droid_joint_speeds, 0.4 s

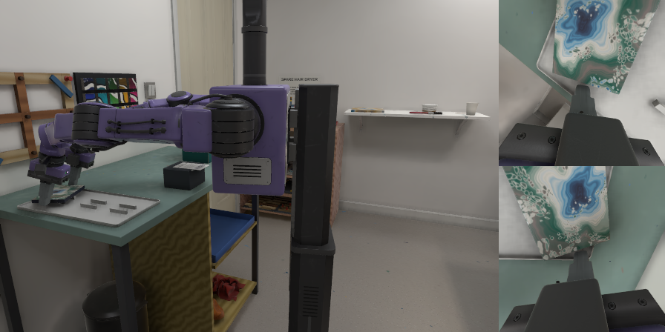R joints 92 15 70 47 -62 -71 -48, 720 -142 33, 31 6 -95, 94 17 31, 0. L joints 91 1 72 45 -68 -81 -10, 687 35 32, 30 6 -95, -94 -18 -31, 0. Torso joints 738. Base. Camera -59 860 383, 14 -96 -26, -99 -14 0

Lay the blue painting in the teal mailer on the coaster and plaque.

[0.00, -0.05, -0.02, 0.00, 0.00, 0.01, 0.04, 1.00, -0.03, -0.14, 0.00, -0.19, 0.03, -0.01, -0.05, 1.00, 0.000, 0.000, 0.000, 0.000]
